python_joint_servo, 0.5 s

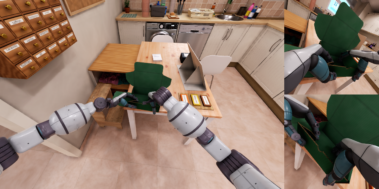R joints 52 25 -45 107 16 -80 35, 687 -40 765, -3 -5 -100, 98 22 -4, 103, tips 21 -4 153, 30 119 155, 6 119 154. L joints 54 50 -57 96 112 -19 8, 678 93 786, -11 -88 -47, -99 12 0, 33, tips 21 -32 153, 30 -86 155, 5 -84 155. Torso joints 466. Base. Head 4 48. Camera 199 5 1425, 67 5 -74, 7 -100 0
right.servo_j([0.910, 0.434, -0.780, 1.861, 0.280, -1.401, 0.612])
right.gripper.move(0.103)
right.move_thumb(0.021, -0.004, 0.153)
right.move_index(0.030, 0.119, 0.155)
right.move_middle(0.006, 0.119, 0.154)
left.servo_j([0.940, 0.872, -0.990, 1.679, 1.953, -0.328, 0.140])
left.gripper.move(0.033)
left.move_thumb(0.021, -0.032, 0.153)
left.move_index(0.030, -0.086, 0.155)
left.move_middle(0.005, -0.084, 0.155)
torso.move(0.466)
base.move(0.000, 0.000, 0.000)
head.move(0.071, 0.837)

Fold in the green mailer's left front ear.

right.servo_j([0.920, 0.424, -0.782, 1.824, 0.321, -1.411, 0.592])
right.gripper.move(0.107)
right.move_thumb(0.021, -0.003, 0.154)
right.move_index(0.030, 0.120, 0.155)
right.move_middle(0.007, 0.129, 0.155)
left.servo_j([0.938, 0.874, -0.988, 1.682, 1.953, -0.328, 0.141])
left.gripper.move(0.023)
left.move_thumb(0.022, -0.040, 0.153)
left.move_index(0.030, -0.084, 0.154)
left.move_middle(0.005, -0.078, 0.155)
head.move(0.073, 0.836)
